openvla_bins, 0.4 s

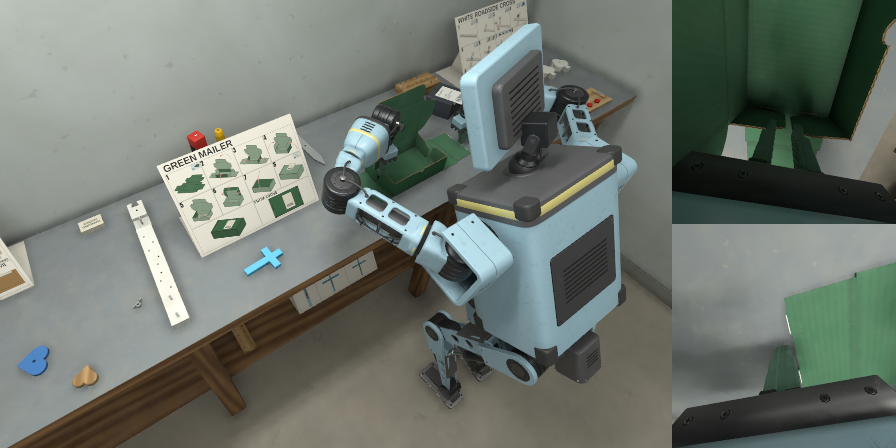R 481 -322 1589, 4 59 80, -83 47 -31, 0. L 145 -187 1404, -1 60 80, 48 70 -52, 22. Base. Camera 1053, 0 -62 -78

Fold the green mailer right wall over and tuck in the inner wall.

122 127 122 128 128 127 0 128 128 128 128 128 128 60 128 128 128
